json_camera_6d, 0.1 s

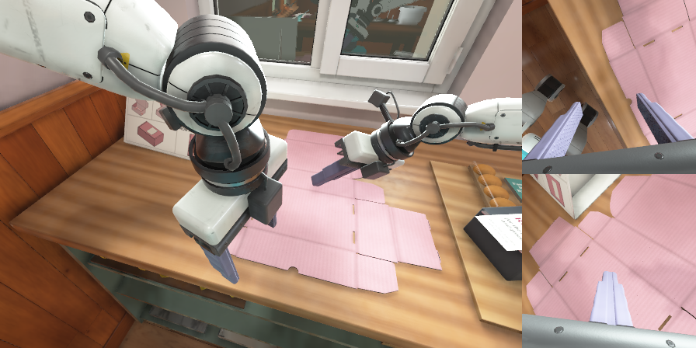R 133 13 552, -50 36 79, 86 10 50, 0. L -15 105 353, 6 66 75, 55 -65 52, 90. Base. Camera 456, 0 -75 -66
{"right": {"position": [0.133, 0.013, 0.552], "rotation": [-0.101, -0.926, 0.364, 0.862, 0.102, 0.496], "gripper": 0.000}, "left": {"position": [-0.015, 0.105, 0.353], "rotation": [-0.834, -0.383, 0.398, 0.549, -0.651, 0.524], "gripper": 0.090}, "base": [0.000, 0.000, 0.000]}

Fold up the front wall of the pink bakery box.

{"right": {"position": [0.120, 0.019, 0.582], "rotation": [0.232, -0.850, 0.473, 0.800, 0.443, 0.404], "gripper": 0.000}, "left": {"position": [-0.006, 0.123, 0.358], "rotation": [-0.883, -0.322, 0.341, 0.465, -0.693, 0.551], "gripper": 0.090}, "base": [0.000, 0.000, 0.000]}
